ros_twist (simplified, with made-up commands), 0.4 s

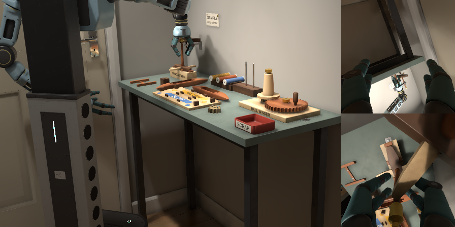R 609 -251 930, 0 1 -100, 49 -87 0, 28, tips 19 -22 131, 19 22 131, -19 22 131, -19 -22 131. L 316 51 744, 87 -44 -21, 49 79 36, 112, tips 19 66 131, 19 -66 131, -19 -66 131, -19 66 131. Base. Camera -1563 -984 1307, 90 34 -29, 34 -94 -5

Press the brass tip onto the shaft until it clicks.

right_twist: {linear: {x: 0.000, y: 0.000, z: 0.000}, angular: {x: 0.00, y: 0.00, z: 0.00}}
right_gripper: {position: 0.028}
right_thumb: {thumb_x: 0.000, thumb_y: 0.000, thumb_z: 0.000}
right_index: {index_x: 0.000, index_y: 0.000, index_z: 0.000}
right_middle: {middle_x: 0.000, middle_y: 0.000, middle_z: 0.000}
right_ring: {ring_x: 0.000, ring_y: 0.000, ring_z: 0.000}
left_twist: {linear: {x: 0.000, y: 0.000, z: 0.000}, angular: {x: 0.00, y: 0.00, z: 0.00}}
left_gripper: {position: 0.112}
left_thumb: {thumb_x: 0.000, thumb_y: 0.000, thumb_z: 0.000}
left_index: {index_x: 0.000, index_y: 0.000, index_z: 0.000}
left_middle: {middle_x: 0.000, middle_y: 0.000, middle_z: 0.000}
left_ring: {ring_x: 0.000, ring_y: 0.000, ring_z: 0.000}
cmd_vel: {linear: {x: 0.000, y: 0.000}, angular: {z: 0.000}}
